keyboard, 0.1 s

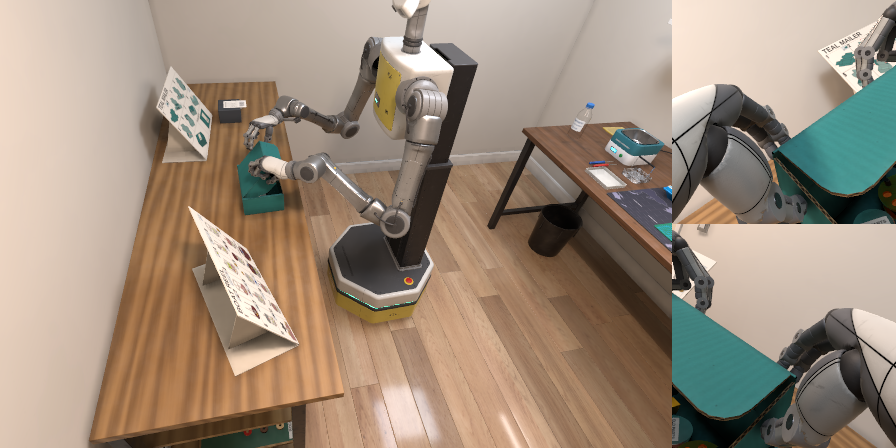R -271 856 1320, -28 80 -53, -62 -57 -53, 45, tips 13 20 135, 26 82 136, 7 81 135, -11 43 71. L -221 857 1137, -49 82 30, 83 55 -14, 46, tips 14 -20 134, 25 -82 136, 7 -82 136, -11 -43 71. Base. Camera 1022, 4 69 72, 100 -6 0

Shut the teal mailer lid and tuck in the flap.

R> d5 f6 w2 k2 q2 j2 x1 thumb 0 1 -1 L> d4 f5 w1 i1 e2 j3 x1
